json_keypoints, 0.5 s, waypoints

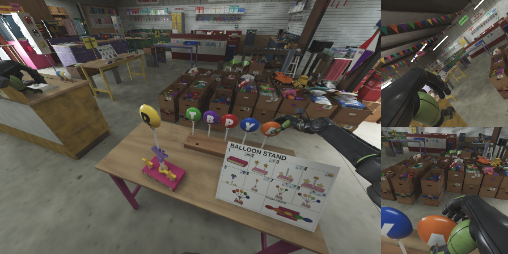R 709 -414 241, 32 51 -80, 92 -37 13, 64, tips 15 7 125, 21 86 125, 4 86 125, -13 86 122, -28 89 109. L 520 583 520, 63 14 -76, -75 -16 -65, 22, tips 16 -28 125, 24 -65 126, 6 -66 125, -10 -40 66, -21 -39 60. Base. Camera 108 7 698, 77 6 -63, 8 -100 0
{"right": {"points": [670.6, -474.8, 336.7, 670.1, -398.3, 235.1, 747.6, -429.2, 246.4], "thumb": [15.1, 7.0, 124.7], "index": [21.2, 85.9, 125.2], "middle": [3.7, 86.5, 125.3], "ring": [-12.6, 86.4, 121.6], "little": [-28.0, 88.8, 109.1]}, "left": {"points": [444.0, 566.6, 611.8, 503.9, 579.8, 506.5, 535.4, 586.7, 533.7], "thumb": [15.5, -28.4, 124.5], "index": [23.6, -65.4, 125.7], "middle": [6.4, -65.7, 125.3], "ring": [-9.6, -39.9, 66.2], "little": [-21.1, -38.8, 59.9]}, "base": [0.0, 0.0, 0.000]}

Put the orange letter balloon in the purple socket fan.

{"right": {"points": [673.1, -465.3, 324.2, 679.4, -391.4, 223.7, 743.4, -416.8, 233.0], "thumb": [15.2, 13.5, 124.7], "index": [21.2, 76.1, 125.2], "middle": [3.7, 77.5, 125.3], "ring": [-12.5, 77.4, 121.6], "little": [-27.9, 78.2, 109.2]}, "left": {"points": [444.2, 566.7, 611.8, 504.0, 579.8, 506.4, 535.6, 586.6, 533.6], "thumb": [15.5, -28.0, 124.5], "index": [23.6, -65.3, 125.7], "middle": [6.4, -65.8, 125.3], "ring": [-9.7, -40.0, 65.9], "little": [-20.9, -38.7, 59.9]}, "base": [-0.2, 0.1, 0.000]}
